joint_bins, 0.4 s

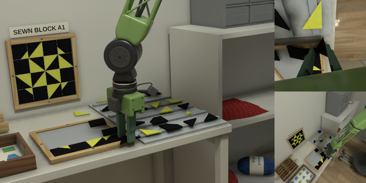R joints -14 44 110 -6 23 133, 807 177 16, 5 -3 -100, -91 40 -6, 34. Torso joints 607. Base. Camera 241 1071 442, 49 -83 -27, -87 -49 -5

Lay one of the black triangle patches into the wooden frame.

128 128 128 128 128 128 71 128 128 128 128
